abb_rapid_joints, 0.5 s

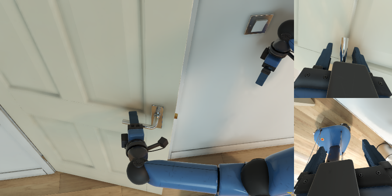R joints 0 -12 127 0 -115 0, 346 -216 1011, 0 0 -100, 0 -100 0, 94. L joints 29 18 65 72 -72 -7, 635 291 1016, 68 -66 -33, 16 -30 94, 52. Torso joints 831. Camera 311 624 1794, 36 -46 -81, -79 -61 0
T_ROB_R: MoveAbsJ [0.0,-11.7,127.0,0.0,-115.2,0.0], vmax, fine, tool0;
T_ROB_R: g_MoveTo 94.0;
T_ROB_L: MoveAbsJ [28.9,18.3,65.2,72.0,-71.8,-6.6], vmax, fine, tool0;
T_ROB_L: g_MoveTo 52.3;
Set_torso [831.2];

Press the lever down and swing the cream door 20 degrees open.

T_ROB_R: MoveAbsJ [0.0,-11.8,127.1,0.0,-115.2,0.1], vmax, fine, tool0;
T_ROB_L: MoveAbsJ [32.6,16.3,70.1,71.3,-76.2,-5.1], vmax, fine, tool0;
